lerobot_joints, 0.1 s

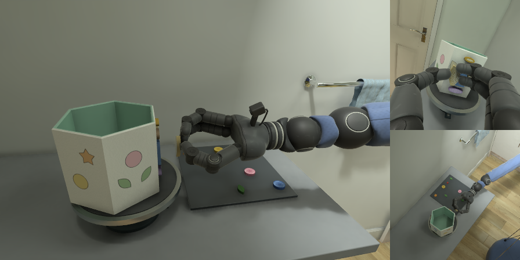R joints 27 55 -58 111 -4 20 123, 696 -67 201, 39 92 0, 89 -37 27, 12, tips 0 -19 160, 15 11 158, -15 19 162. Torso joints 822. Camera 346 129 408, 76 -50 -42, -54 -84 2
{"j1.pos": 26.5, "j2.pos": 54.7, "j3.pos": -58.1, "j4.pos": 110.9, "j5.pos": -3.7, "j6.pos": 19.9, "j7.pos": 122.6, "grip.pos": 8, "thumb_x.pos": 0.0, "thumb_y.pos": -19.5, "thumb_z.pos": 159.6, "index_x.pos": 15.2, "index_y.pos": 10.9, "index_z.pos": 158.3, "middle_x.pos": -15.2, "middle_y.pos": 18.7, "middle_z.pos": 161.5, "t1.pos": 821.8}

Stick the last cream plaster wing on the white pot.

{"j1.pos": 26.2, "j2.pos": 54.1, "j3.pos": -58.0, "j4.pos": 110.6, "j5.pos": -3.1, "j6.pos": 20.0, "j7.pos": 122.4, "grip.pos": 0, "thumb_x.pos": 0.0, "thumb_y.pos": -13.8, "thumb_z.pos": 156.7, "index_x.pos": 15.2, "index_y.pos": 11.6, "index_z.pos": 158.5, "middle_x.pos": -15.2, "middle_y.pos": 11.4, "middle_z.pos": 158.4, "t1.pos": 821.8}
